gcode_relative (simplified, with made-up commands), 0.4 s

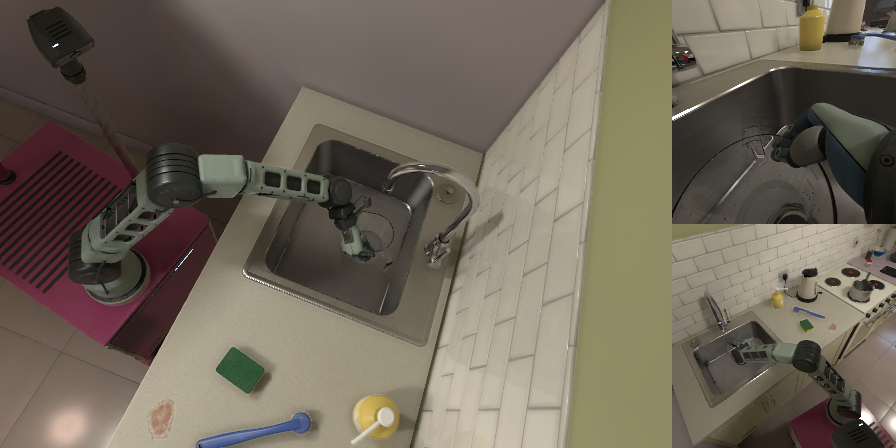R 920 347 881, 64 28 -72, 40 -92 0, 0, tips 13 33 105, 17 43 106, 3 44 104, -11 42 103, -23 41 91. Camera 932 -141 1997, -12 41 -90, 85 51 12

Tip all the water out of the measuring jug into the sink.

G91 G1 X-0.7 Y-0.4 Z29.1 A-3.0 B-1.2 C-0.3 S0.0
M100 (thumb) 0.0 2.8 -3.1
M100 (index) -0.9 -2.1 -1.3
M100 (middle) 1.0 -1.5 -0.9
M100 (ring) 0.7 -2.4 -0.6
